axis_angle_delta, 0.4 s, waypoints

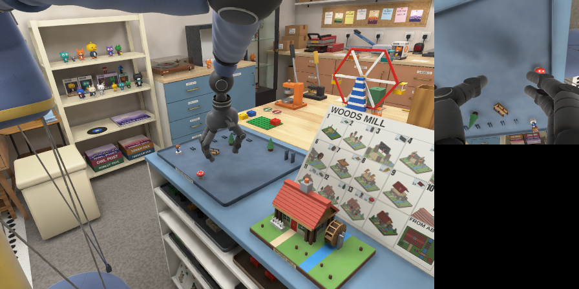R 583 -423 101, 8 12 -99, -89 46 -2, 71, tips 0 -47 176, 15 46 178, -15 47 178. Camera -46 -1036 544, 63 64 -43, 69 -72 -7

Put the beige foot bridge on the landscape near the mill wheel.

position: 5.0 9.3 -0.3; rotation: -0.21 -0.03 0.98 26.3; gripper: 7.2; thumb: 0.0 0.0 0.0; index: 0.0 0.0 0.0; middle: 0.0 0.0 0.0
